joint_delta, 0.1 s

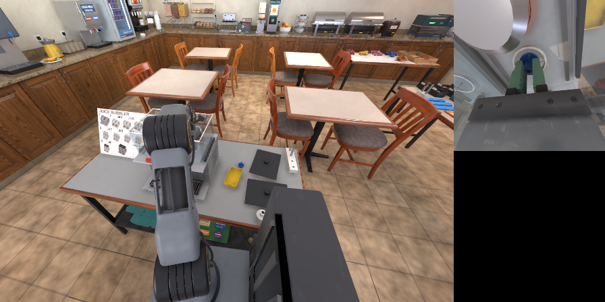R joints 74 36 81 -3 57 -148, 200 -527 983, -2 -10 -99, -97 25 0, 14. Torso joints 495. Base. Head -83 43. Camera -50 84 1529, 9 -73 -68, -99 -12 0

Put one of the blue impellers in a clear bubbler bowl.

R500500500500500500512 B500500500
